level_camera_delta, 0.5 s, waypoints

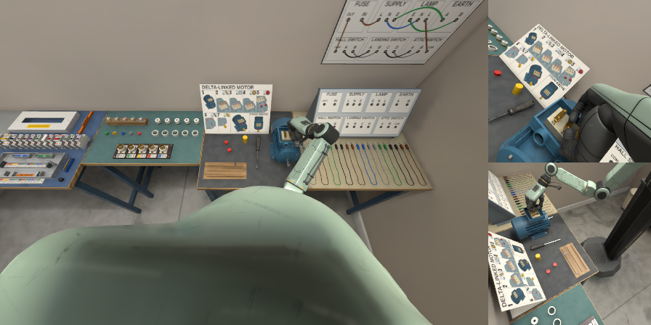R 248 722 559, -5 98 18, -27 -18 94, 3, tips 22 40 128, 24 73 131, 8 52 90, -13 48 79. Base. Camera 914, 0 88 48, 100 0 0

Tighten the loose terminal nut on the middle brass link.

R500503501503505502499t500501501i500498500m500500500r500500500 B500500500
